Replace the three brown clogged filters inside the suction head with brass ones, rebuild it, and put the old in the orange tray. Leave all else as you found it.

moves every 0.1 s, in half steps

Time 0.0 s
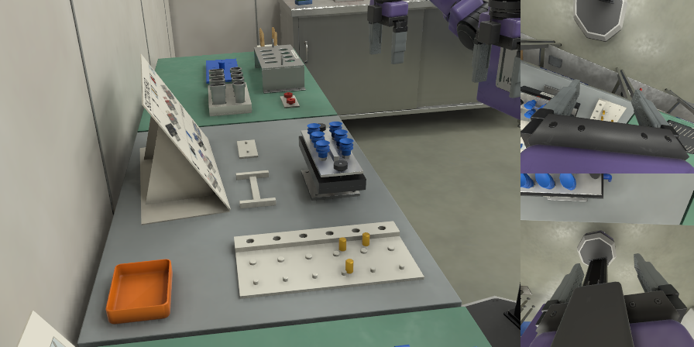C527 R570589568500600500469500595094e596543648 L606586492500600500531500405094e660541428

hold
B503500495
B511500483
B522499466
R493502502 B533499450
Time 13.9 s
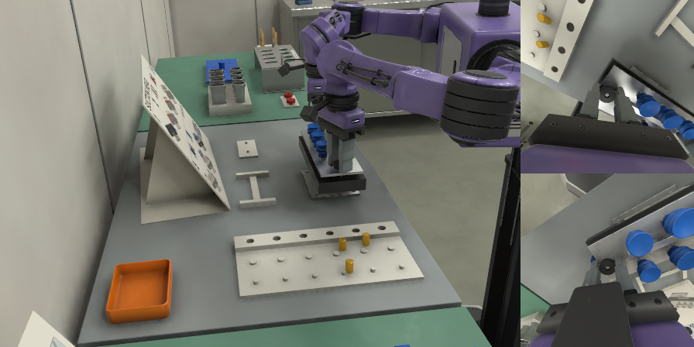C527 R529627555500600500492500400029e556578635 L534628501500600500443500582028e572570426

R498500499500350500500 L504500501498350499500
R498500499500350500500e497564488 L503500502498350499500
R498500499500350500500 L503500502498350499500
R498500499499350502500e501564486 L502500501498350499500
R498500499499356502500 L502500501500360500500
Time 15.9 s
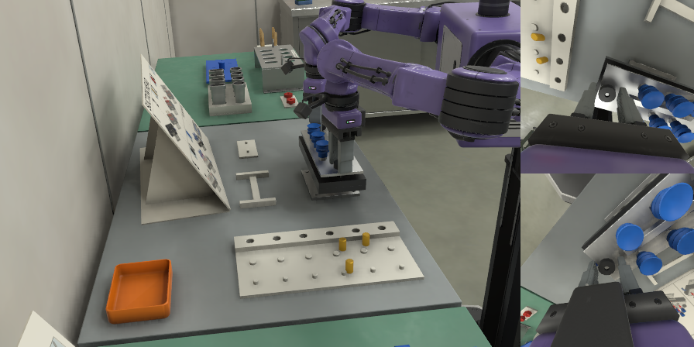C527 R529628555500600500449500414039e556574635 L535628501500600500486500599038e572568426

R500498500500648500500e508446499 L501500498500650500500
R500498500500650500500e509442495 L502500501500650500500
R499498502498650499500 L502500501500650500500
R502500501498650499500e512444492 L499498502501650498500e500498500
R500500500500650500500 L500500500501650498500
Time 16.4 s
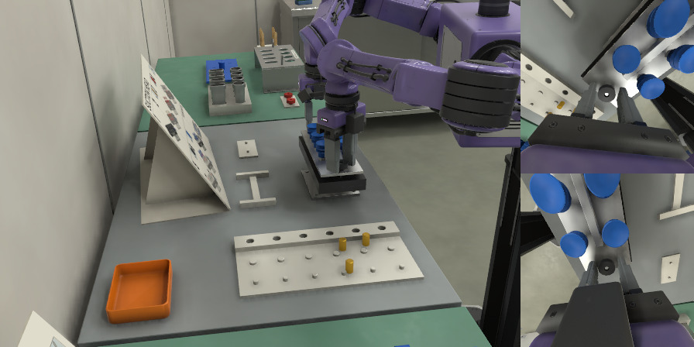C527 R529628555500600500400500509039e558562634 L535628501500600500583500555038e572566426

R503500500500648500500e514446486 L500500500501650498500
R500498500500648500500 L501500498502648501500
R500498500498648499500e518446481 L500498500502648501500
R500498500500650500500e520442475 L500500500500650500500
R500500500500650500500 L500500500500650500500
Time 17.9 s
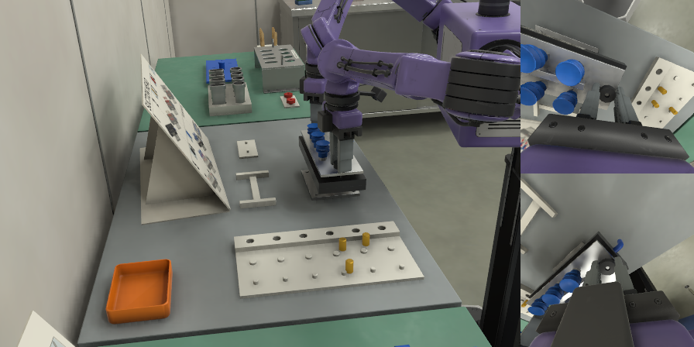C527 R529627555500600500530500595028e566539623 L535628501500600500536500407029e573563427

R498500499500350500500e471564543 L500500500498350499500
R500500500500350500500 L500500500498350499500
R500500500500350500500e476566534 L500500500498350499500
R500500500500350500500 L501500498498350499500
R500500500500350500500e479566524 L501500498498350499500e497514498
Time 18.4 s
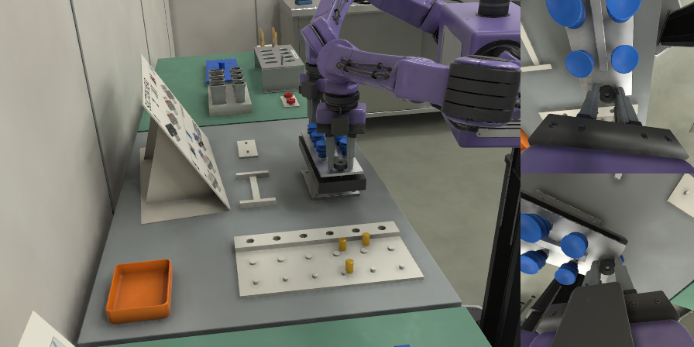C527 R529627555500600500427500568028e561552631 L535627501500600500600500492029e573565426

R500500500500350500500 L501500498498350499500
R500500500500350500500e484564518 L501500498498350499500
R498500499500350500500 L501500498498350499500
R497500500502350501500e487562510 L501500498498350499500
R497500500502350501500 L503500500498350499500
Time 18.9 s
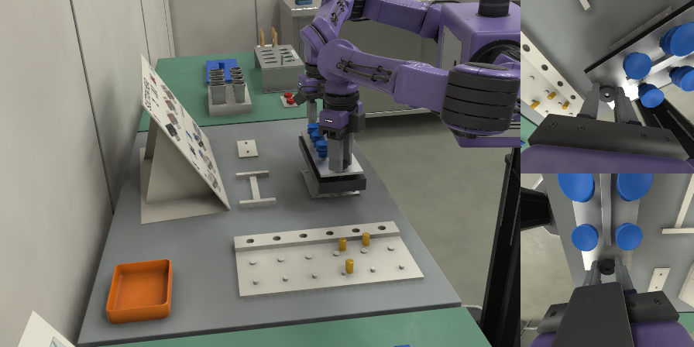C527 R529627555500600500407500463028e557565634 L534627501500600500550500587029e572567426

R497500500502352501500e491560508 L503500500498350499500
R497500500500352500500e492560504 L503500500498350499500
R498500499499352502500 L503500500500350500500
R498500499499350502500e494562498 L503500500500350500500
R500500497499350502490 L503500500500350500500
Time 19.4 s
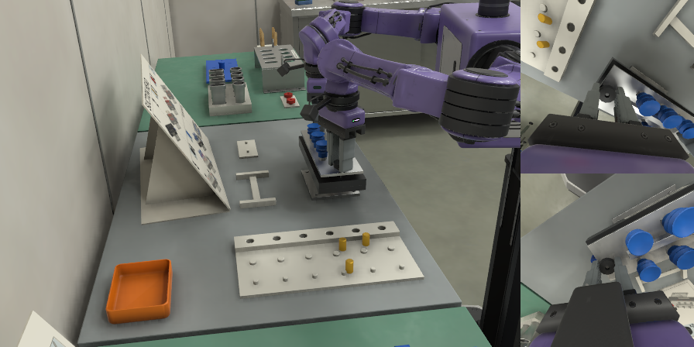C527 R529627555500600500492500400027e556577635 L534627501500600500443500582029e572569426

R500500500499350502500e497564495 L503500500500350500500e498508499
R500500500499350502500 L502500501500350500500
R500500500500350500500e500564490 L502500501500350500500
R500500500500350500500 L502500501500350500500
R500500500500358500500e502560484 L502500501500360500500
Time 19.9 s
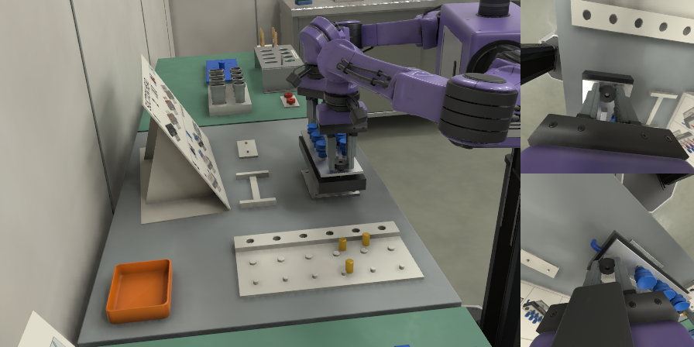C527 R529627555500600500587500450027e555590633 L535627501500600500401500484029e572571426

R500500500500400500500 L502500501500400500500
hold
R499500502500486500500
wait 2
R500500500500500500500
hold
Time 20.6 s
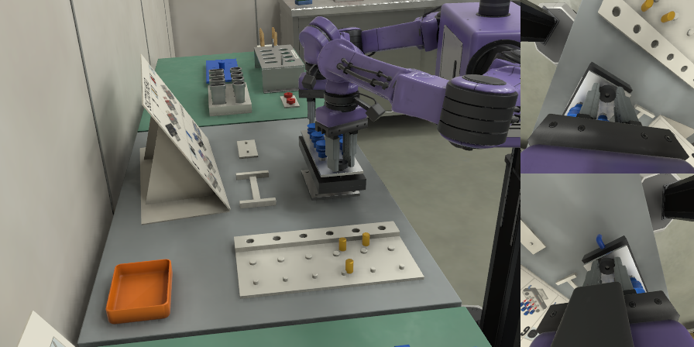C527 R529627555500600500598500481027e556595632 L535627501500600500412500453029e571571426

hold
hold
R500500500500500500500
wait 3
R500500500500510500512 L502500501500508500510
R499500502500552500500 L502500501500550500500
R499500502500600500500e499462514 L500500500500598500500
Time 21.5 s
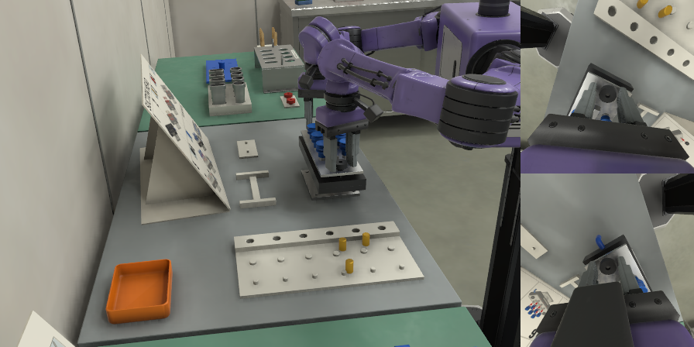C527 R529627555500600500594500467039e556594632 L535627501500600500406500467039e571571426

R500500500499636502500 L500500500500634500500
R501500498499648502500e500448516 L500500500500646500500
R501498498497650500500 L499498502500650500500
R500498500498650499500e501446508 L500498500500650500500e500490503
R500498500498648499500 L500498500501650498500
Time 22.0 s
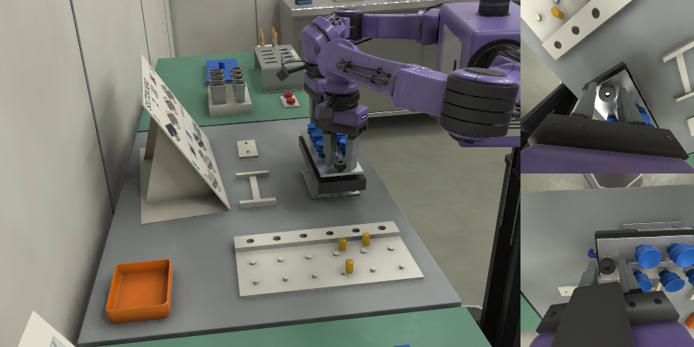C527 R529627555500600500513500401039e555582635 L535627501500600500427500569039e572569426

R500500500498648499500e503448502 L500500500501650498500
R500500500500648500500 L500500500500650500500
R502500501500650500500e507444501 L500500500500650500500
R502498501500650500500 L500500500500650500500
R502498501498650499500e509446495 L500500500500650500500
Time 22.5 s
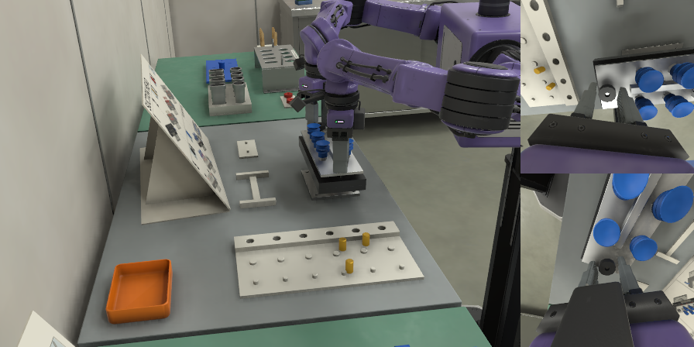C527 R529627555500600500417500445039e557570635 L535627501500600499531500595039e572567426

R500498500498650499500 L500500500502650501500
R500500500498650499500e512446492 L500500500501650498500
R500500500500648500500 L500498500501648498500
R500500500500648500500e514444483 L500500500501648498500
R500498500500648500500 L500500500502650501500
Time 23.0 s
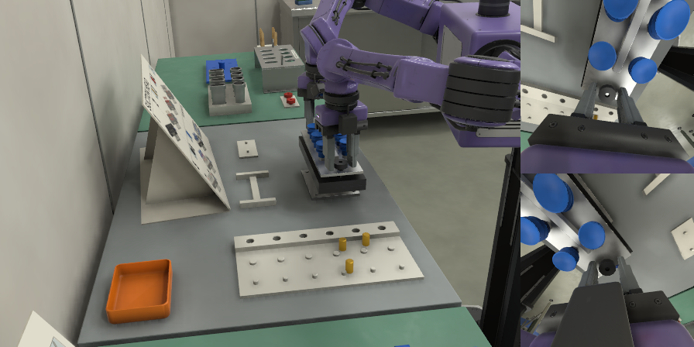C527 R529627555500600500414500551039e559557632 L535627501500600500599500514039e572564427

R500498500498650499500e518446481 L500500500500650500500
R500498500498650499500 L500498500500650500500
R502500501498650499500e521446473 L502500501500650500500e500496500
R500500500500648500500 L502500501501650498500
R500500500500648500500e526444464 L500500500501650498500
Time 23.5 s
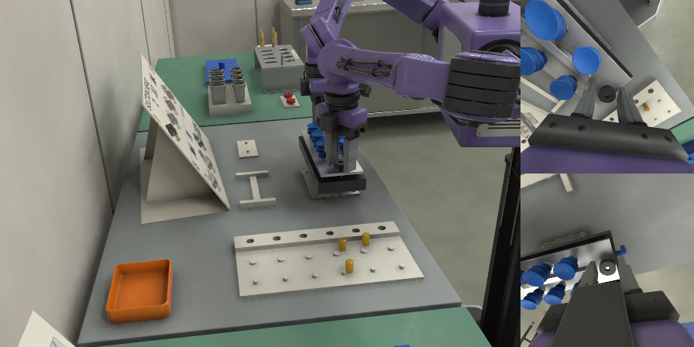C527 R529627555500600500509500600039e564544627 L535627501500600500555500417039e573563427

R500498500500648500500 L500498500500650500500
R500498500500642500500e529450460 L500500500500642500500
R502498501500600500500 L502500501500600500500
R500500500500544500481 L500500500500542500481
R500500500500464500500 L500500500500464500500
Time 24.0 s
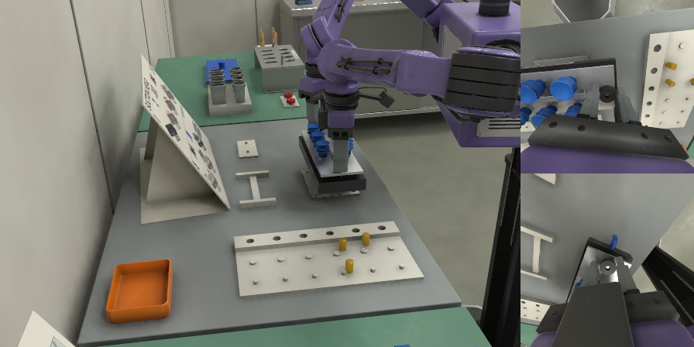C527 R529627555500600500575500566028e569534619 L535627501500600500483500401029e573561427

R500500500500402500500e478538534 L500500500500404500500
R498500499500364500500 L500500500500366500500
R498500499500350500500e467562548 L500500500500352500500
R498500499500348500500 L500500500500350500500
R498500499500348500490e472566539 L500500500500350500500
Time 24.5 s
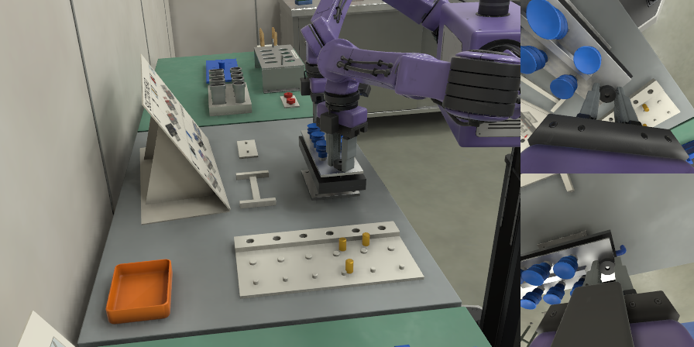C527 R529627555500600500486500599027e564544627 L535627501500600500573500432028e573563427

R498500499500348500500 L500500500498350499500
R498500499500348500500e476568530 L501500498498350499500
R498500499500348500500 L501500498498350499500
R498500499500348500500e480568522 L501500498498350499500
R498500499500350500500 L501500498498350499500
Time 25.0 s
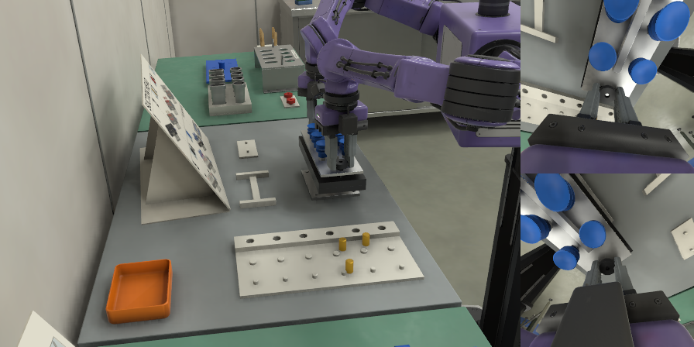C527 R529627555500600500405500530027e559557632 L534627501500600500593500536028e573564426

R498500499500350500500e485564516 L501500498498350499500e497514498
R498500499500350500500 L501500498498350499500
R498500499500348500500e488564508 L503500500500350500500
R498500499500348500500 L503500500500350500500
R498500499500348500500e492564507 L503500500500350500500
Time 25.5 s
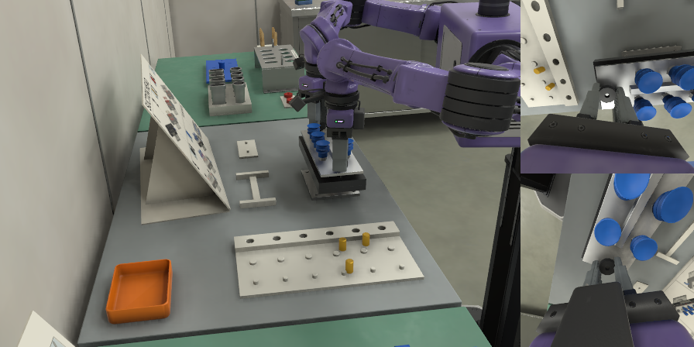C527 R529627555500600500432500427027e557570635 L534627501500600500507500600028e572567426

R498500499500350500500 L503500500498350499500
R498500499500350500500e494564501 L503500500498350499500
R498500499500350500500 L503500500500350500500
R498500499500348500500e498566493 L503500500500350500500
R498500499499348502500 L503500502500350500500
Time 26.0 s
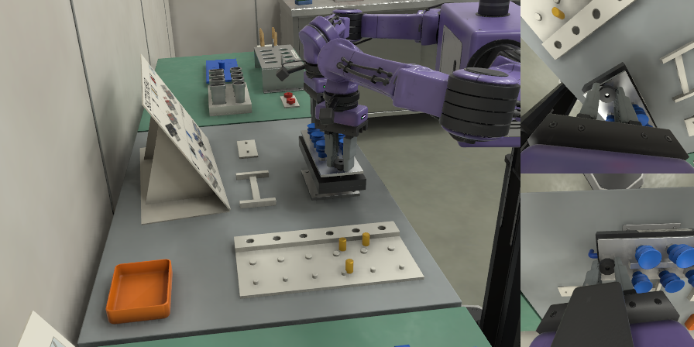C527 R529627555501600500536500407027e555582635 L534627501500600500413500549028e572569426

R498500499499348502500e500564490 L502500501500350500500
R498500499499350502500e501562486 L502500501500350500500
R498500499499358502500 L502500501500360500500
R498500499499400502500 L502500501500400500500
R498500499499446502500
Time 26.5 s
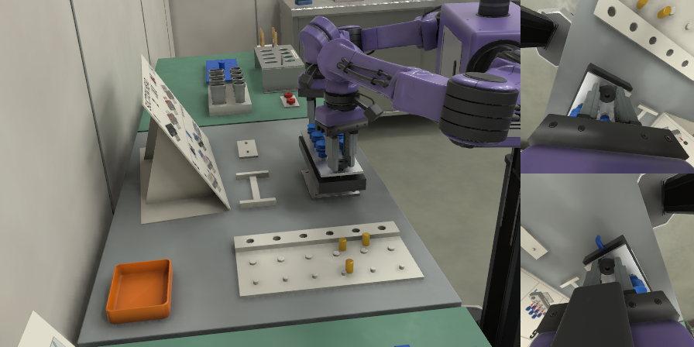C527 R529627555500600500597500477027e556594632 L535627501500600500410500456028e572571426

hold
hold
hold
R498500499499550502512e499488502 L500500503501550498511
R498500499499600502500 L500500503501600498500
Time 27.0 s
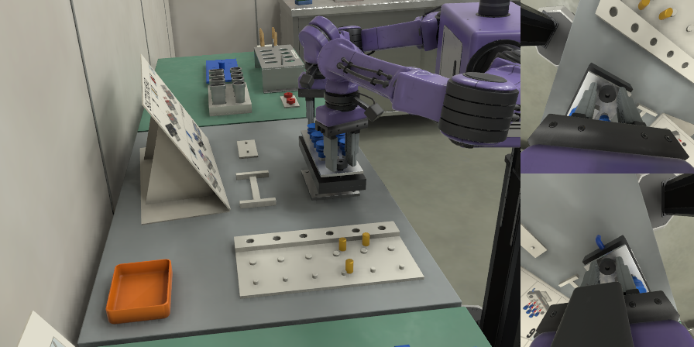C527 R529627555500600500595499468039e556594632 L535627501500600500406500465039e572571426

R497500500499640502500e499452514 L499500502500640500500
R499500502500648500500 L500498500500650500500
R502498501500650500500e501444511 L501498498500650500500e502494501
R500498500500650500500 L502498501500650500500
R500498500499650502500e504444508 L500500500500650500500
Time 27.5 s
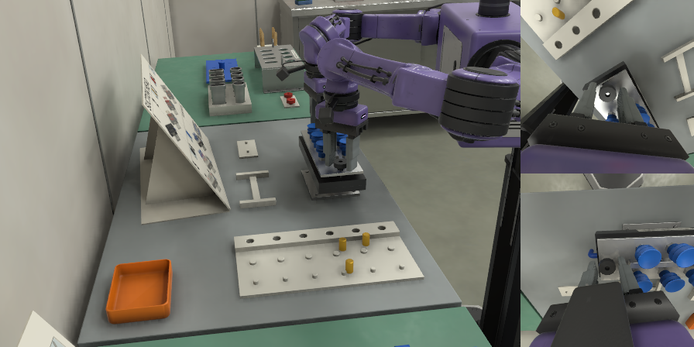C527 R529627555500600500513500401039e555582634 L535627501500600500427500569039e572569426

R500498500499648502500 L500500500500650500500
R502500501498648499500e506444502 L500500500501650498500
R500500500498648499500e507444501 L500500500501650498500
R500500500498650499500e508446499 L500500500501650498500
R500498500500650500500e510446497 L500500500502650501500
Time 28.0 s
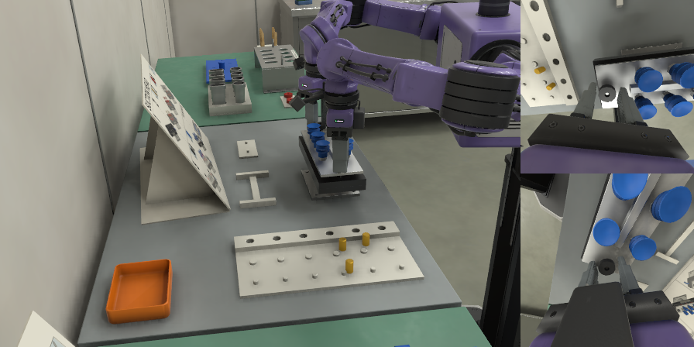C527 R529627555500600500417500445039e557570635 L535627501501600500531500595039e572566426

R500498500500650500500 L500500500502648501500
R500498500500648500500e511444489 L502498501502648501500
R500498500500648500500 L500498500500650500500
R500500500498648499500e514446486 L500500500500650500500
R500500500498650499500 L500500500500650500500
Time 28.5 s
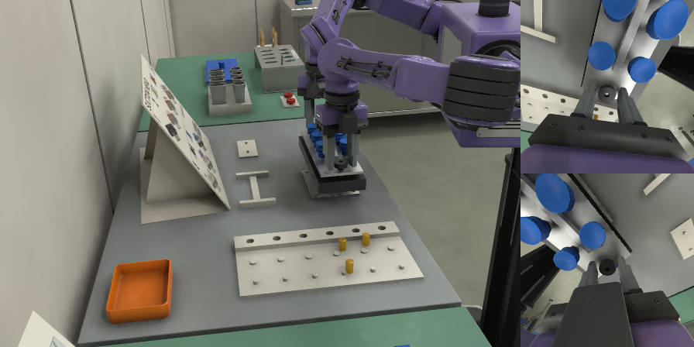C527 R529627555500600500414500551039e559557632 L535627501500600500599500514039e572564427

R500500500498650499500e519444479 L500500500501650498500e500498500
R502498501500650500500e520442475 L500500500501650498500
R502498501500650500500 L500500500501650498500
R502498501500648500500e525442469 L500500500500648500500
R500500500500648500500 L500500500500650500500
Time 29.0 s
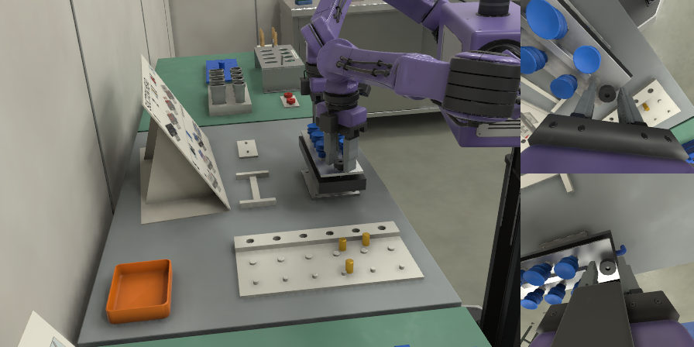C527 R529627555500600500509500600039e564544627 L535627501500600500555500417039e573563427

R500500500500648500500e529446460 L500498500500650500500
R499500502500642500500 L501500498500642500500
R500498500500600500500 L500500500500600500500
R500498500500544500481 L502500501500544500481
R500500500500464500500e491516518 L502498501500464500500
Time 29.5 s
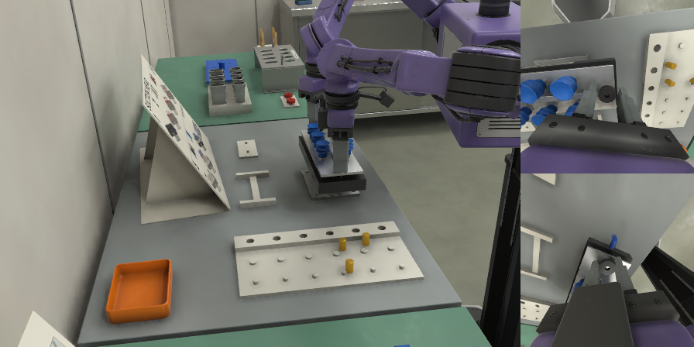C527 R529627555500600500575500566028e570534618 L535627501500600500483500401028e573561427

R498500499497404500500 L499498502500404500500
R498500499497364500500e469556549 L499498502500364500500
R498500499499350502500e468560546 L500498500500352500500
R498500499500348500500 L498498499500350500500
R498500499500348500500e472564539 L498498499500350500490
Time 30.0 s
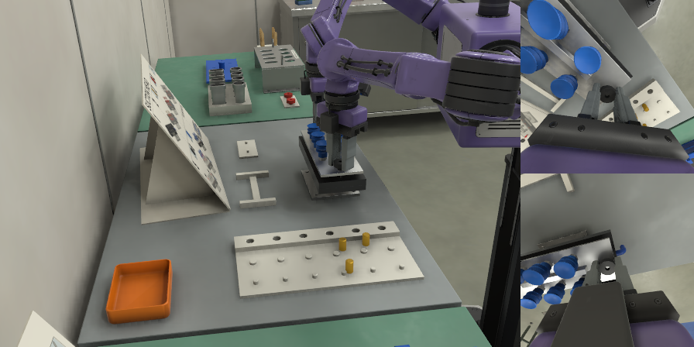C527 R529627555500600500486500599028e564544627 L535627501500600500573500432027e573563427

R498500499500348500500 L498498499499350502500
R498500499500348500500e477566533 L500498497497350500500
R498500499500348500500 L500498497498350499500
R498500499500350500500e481566524 L501498498498350499500e497514498
R498500499500350500500 L501498498498350499500
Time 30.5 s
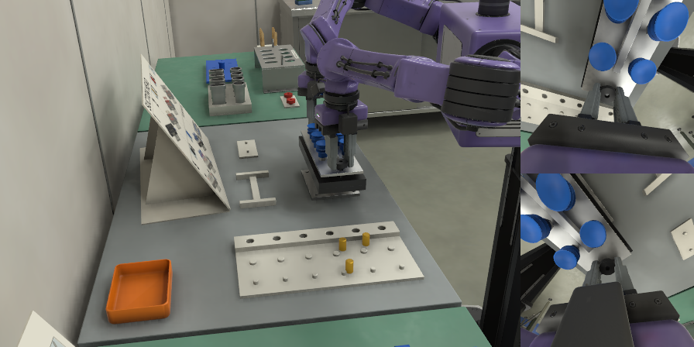C527 R529627555500600500405500530028e559557632 L534627501500600500593500536027e573564426

R498500499500350500500e484564513 L501498498498350499500
R498500499500350500500 L502498497498350499500
R498500499500350500500e488564508 L504498498498350499500
R498500499500350500500 L504498498498350499500
R498500499500350500500e490566503 L503498500498350499500
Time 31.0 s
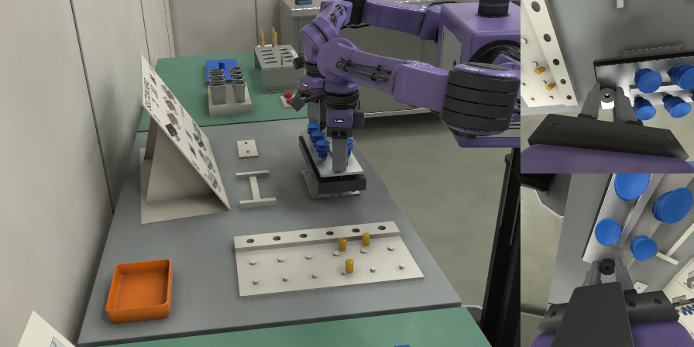C527 R529627555500600500432500427028e557570635 L534627501500600500507500600027e572567426

R498500499500350500500 L503498500498350499500
R498500499500350500500e494562501 L504498501500350500500
R498500499499350502500e495562496 L504498501500350500500e500504500
R498500499499350502500 L504498501500350500500e498512499
R498498499499350502500 L503498500501350498500
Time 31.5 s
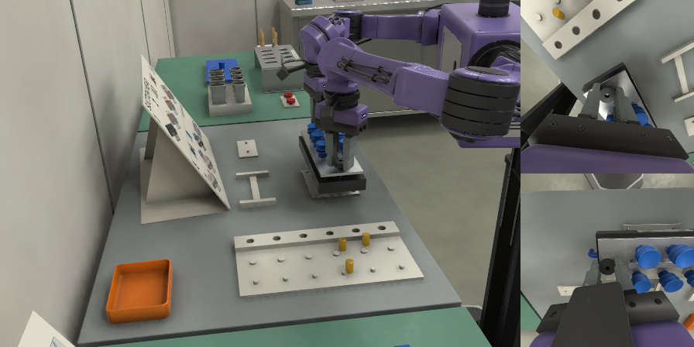C527 R529627555500600500526500403028e555583635 L534627501499600500419500559027e572568426

R498496499500350500500e498558486 L502496501501350498500
R498494499500350500500 L502496501501350498500
R498494499500360500500e501556483 L502494501498360499500
R499496502499402502500 L502496501500400500500
R500498500499448502500
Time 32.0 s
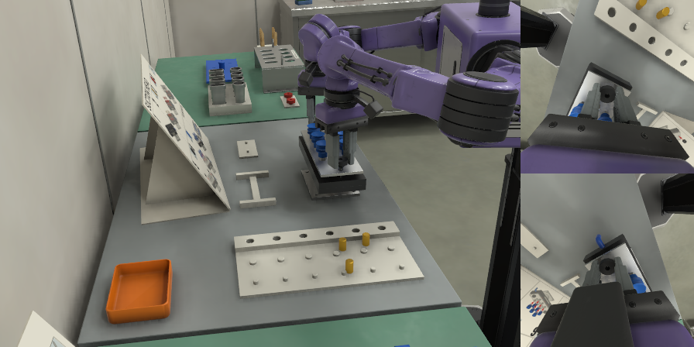C527 R529626555500600499598499478028e555594632 L535626501500600500410500456027e572570426

hold
hold
hold
R500474500 L500474500
R497454500500504500500 L496454499
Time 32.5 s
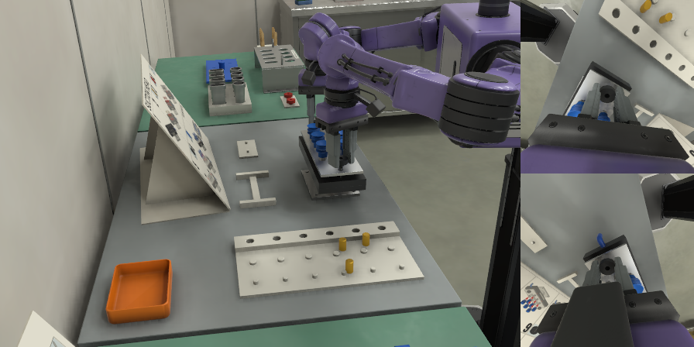C527 R529624555500600499598500481028e556594632 L535624501500600500412500453027e572570426

R490454503500520500500 L482456491500500500500
R482478506500540500500 L462482480
R466498511500568500500e499480502 L433506465
R453506514500588500500e501480506 L410516452
R446508516500602500500e501476506 L398524445
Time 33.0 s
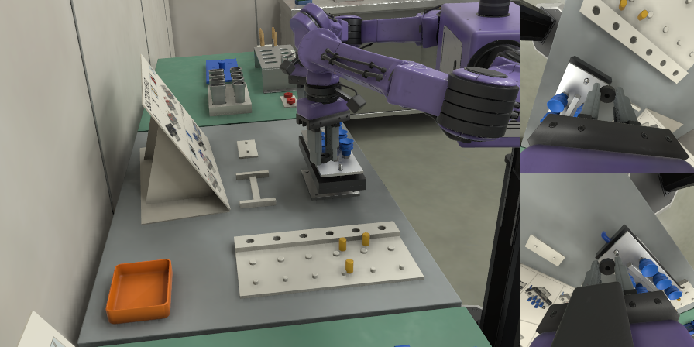C527 R523620557500600500582500443028e555587632 L523621495501600500412501453027e571569426

R446508516500606500500e499468502 L398534445
R446508516500608500500e498472499 L410556452
R445508518500608500500e498474496 L429578461
R448510517500608503500e500472497 L456600475
R449510516500608503500e499474494 L479606488
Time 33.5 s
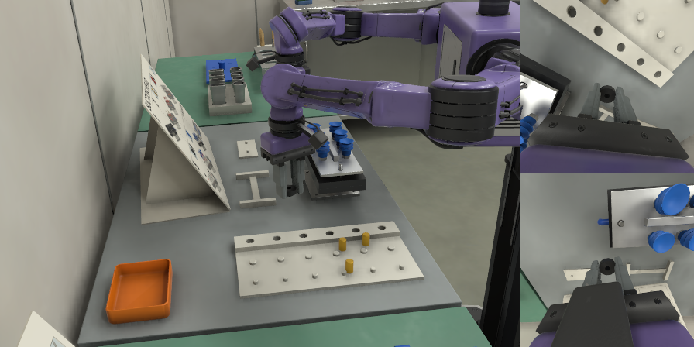C527 R511622561500600500515500401028e554580632 L507636486501600500412500453027e567572428

R455512515500608503500e499478494 L495592496
R458514515500610500500e499478492 L503570500
R462518513500610500500e499480492 L502550501
R466522511500610500500e499478489 L502540501
R469528511499608502500e497486490 L502524501
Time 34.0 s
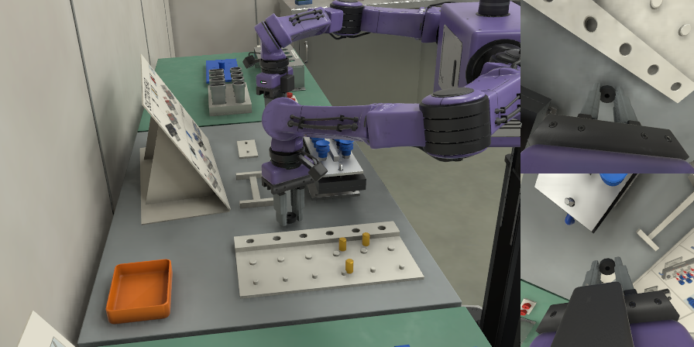C527 R502626564500600500437500422028e554576630 L507650486500600500412500453027e566577429

R471534510499608502500e497488490 L500512500
R478544508499608502500e498496493
R485548506500608500500e497496490
R492554504500608500500e498500493
R496556502500608500500e498502493
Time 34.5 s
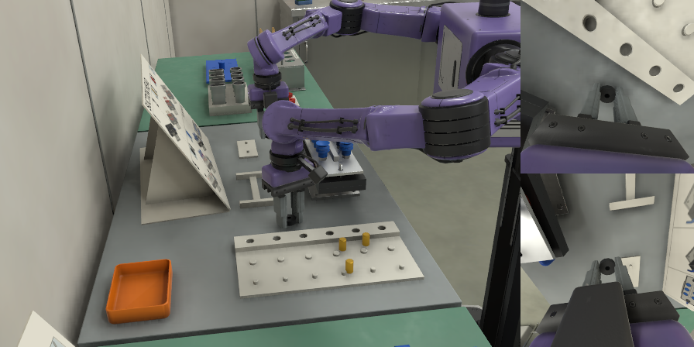C527 R498635565500600500401500485028e554574628 L507651486500600500412500453027e566577429

R500558500500606500500e498502493
R500554500499600502500e496502492
R500548500500582500500e498506493
R500540500500558500500
R500536500500532500500
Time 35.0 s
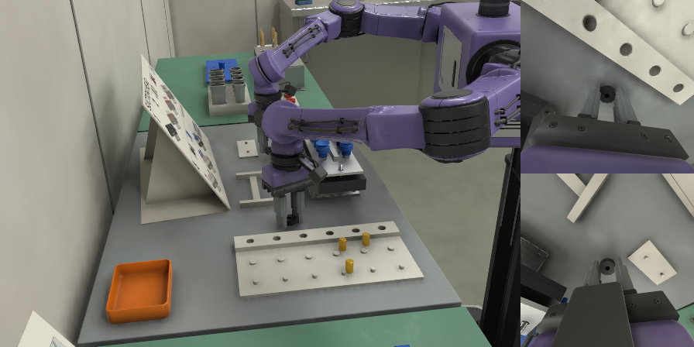C527 R498647565500600500415500553028e553575626 L507651486500600500411500453027e566577429

R500534500
R500524500
hold
hold
R500502500500500500517 L500500500501500498518
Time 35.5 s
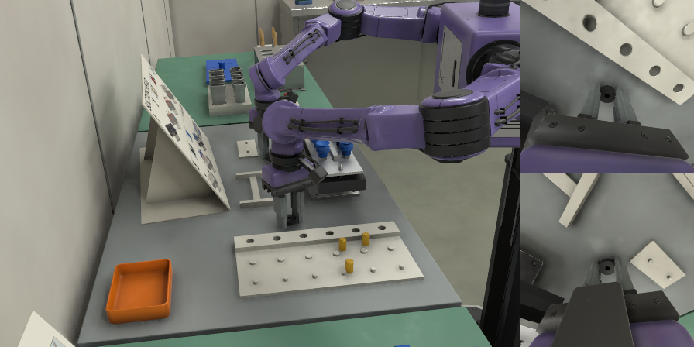C527 R498651565500600500417500556034e553576626 L507651486500600500411500453027e566577429

hold
hold
hold
R502494501 L502496501
R502476501 L502476501
R503454502500502500500 L502454501
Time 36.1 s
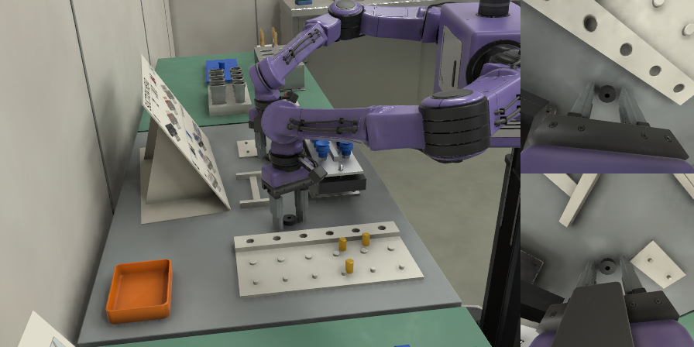C527 R498650565500600500417500556045e553576626 L507650486501600500411501453045e566577429

R513446510500512500500 L503436502500506500500
R525450520500524500491e515466535 L508426506500512500540
R536456531500536500500e520466546 L516408512500522500540
R543454536500542500500 L521390519500528500531
R545452540500546500500 L529380528500534500500
